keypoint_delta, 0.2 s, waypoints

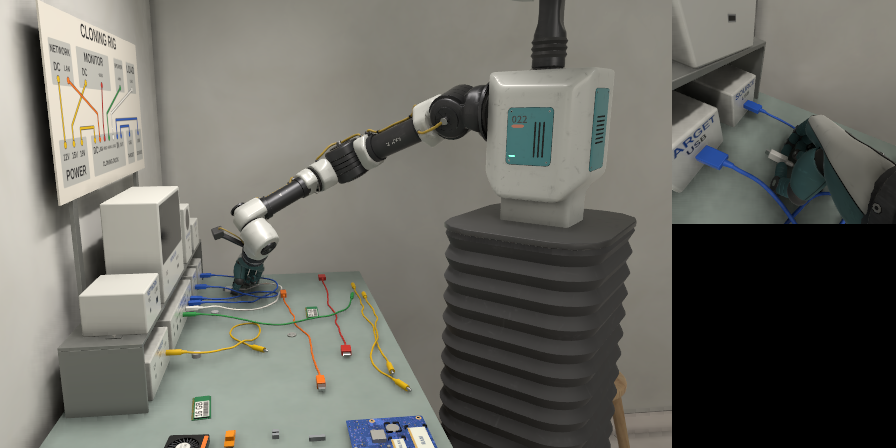R -272 473 1355, -35 94 1, -8 -5 100, 4, tips 18 29 106, 19 52 108, 6 44 74, -10 40 66, -21 39 59. Base. Camera 470, 0 21 98, 100 0 0

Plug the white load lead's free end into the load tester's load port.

R500502500500500505501500496t499500501i501496499m500500500r500500499l501500499 B500500500
